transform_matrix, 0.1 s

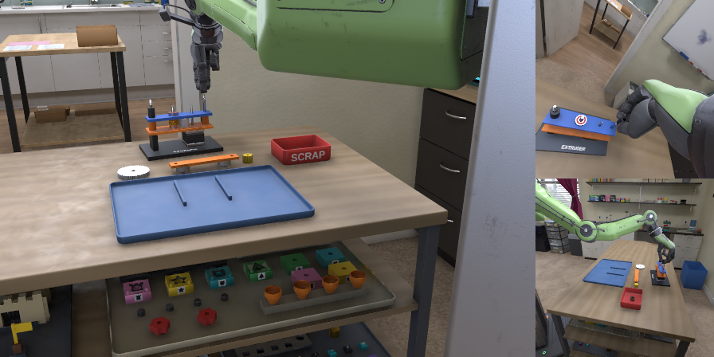R 645 -495 1008, 0 0 -100, 63 -78 0, 6, tips 15 34 124, 25 55 126, 6 56 125, -10 42 57. Base. Camera -135 445 1245, 51 -78 -36, -84 -54 -1
matrix: 0.777 0.629 -0.001 0.645 0.629 -0.777 -0.003 -0.495 -0.003 0.002 -1.000 1.008; gripper: 0.006; thumb: 0.015 0.034 0.124; index: 0.025 0.055 0.126; middle: 0.006 0.056 0.125; ring: -0.010 0.042 0.057
base: 0.000 0.000 0.000

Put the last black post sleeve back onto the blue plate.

matrix: 0.813 0.581 0.045 0.646 0.580 -0.814 0.019 -0.496 0.047 0.011 -0.999 1.006; gripper: 0.000; thumb: 0.016 0.042 0.122; index: 0.023 0.049 0.124; middle: 0.006 0.052 0.123
